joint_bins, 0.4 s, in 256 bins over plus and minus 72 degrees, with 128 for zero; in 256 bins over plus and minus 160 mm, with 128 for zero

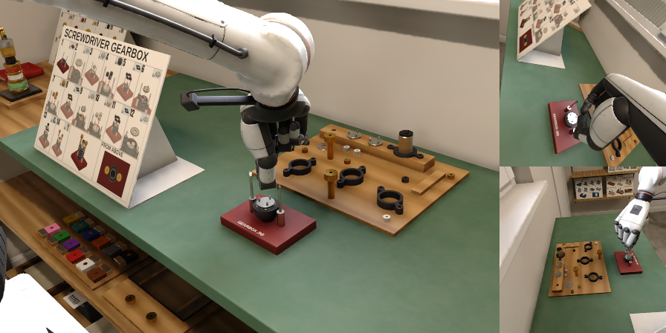R joints 25 2 119 27 66 -116, 522 -63 102, 2 1 -100, 67 74 2, 0, tips 25 52 155, 26 79 157, 9 64 90, -14 61 80, -31 59 73. Torso joints 391. Base. Camera -20 -633 566, 58 65 -49, 71 -70 -8

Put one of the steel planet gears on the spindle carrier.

128 132 132 134 121 123 1 128 128 128 128 128 128 128 128 128 128 128 128 128 128 128 128 128 128 128
